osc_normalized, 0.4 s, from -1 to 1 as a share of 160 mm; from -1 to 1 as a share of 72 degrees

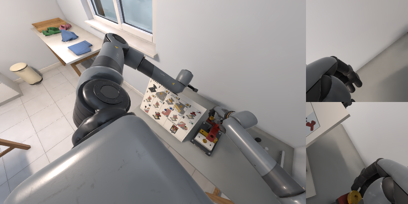R 585 36 928, 0 0 -100, 70 71 0, 21, tips 16 28 124, 25 66 124, 6 65 124, -13 40 65. L 577 321 975, -7 18 -98, -94 -34 1, 35, tips 16 -21 124, 26 -72 125, 6 -73 125, -13 -40 67. Base. Head 50 55. Camera 97 55 1535, 37 44 -82, 77 -64 0

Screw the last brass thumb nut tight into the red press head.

[0.000, 0.007, -0.007, -0.007, 0.004, -0.298, 0.93, 0.004, 0.053, -0.023, -0.001, -0.033, -0.008, 0.000, -0.032, -0.014, 0.000, 0.003, -0.023, 0.000, 0.000, 0.000, 0.000, 0.000, 0.000, 0.28, 0.000, 0.000, 0.000, 0.000, 0.000, 0.000, 0.000, 0.000, 0.000, 0.000, 0.000, 0.000, 0.000, 0.000, 0.000, 0.000, 0.000]
